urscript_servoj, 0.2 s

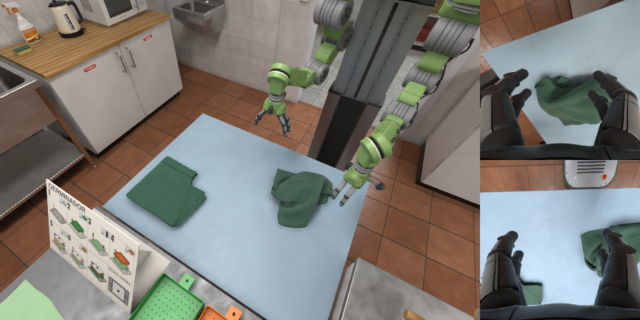R joints 14 -41 73 84 110 159 7, 373 -268 1020, 0 0 -100, 0 100 0, 126, tips 18 -74 147, 18 74 147, -18 74 147, -18 -74 147. L joints -10 -6 51 63 127 139 -62, 504 125 967, 0 0 -100, 95 -31 0, 101, tips 18 59 147, 18 -58 147, -18 -58 147, -18 58 147. Torso joints 830. Base. Camera 1151 22 1764, -55 -32 -77, -51 86 1
servoj([0.2377, -0.7130, 1.2800, 1.4714, 1.9243, 2.7772, 0.1156]) # right
rq_move(0) # right
set_thumb([0.018, -0.074, 0.147]) # right
set_index([0.018, 0.074, 0.147]) # right
set_middle([-0.018, 0.074, 0.147]) # right
set_ring([-0.018, -0.074, 0.147]) # right
servoj([-0.1686, -0.1001, 0.8931, 1.1020, 2.2090, 2.4339, -1.0813]) # left
rq_move(51) # left
set_thumb([0.018, 0.059, 0.147]) # left
set_index([0.018, -0.058, 0.147]) # left
set_middle([-0.018, -0.058, 0.147]) # left
set_ring([-0.018, 0.058, 0.147]) # left
set_torso([0.830])
set_base([0.000, 0.000, 0.0000])

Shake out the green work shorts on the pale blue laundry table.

servoj([-0.1685, -0.0764, 0.8698, 1.0735, 2.2564, 2.3675, -1.1997]) # left
rq_move(79) # left
set_thumb([0.018, 0.054, 0.147]) # left
set_index([0.018, -0.047, 0.147]) # left
set_middle([-0.018, -0.047, 0.147]) # left
set_ring([-0.018, 0.047, 0.147]) # left
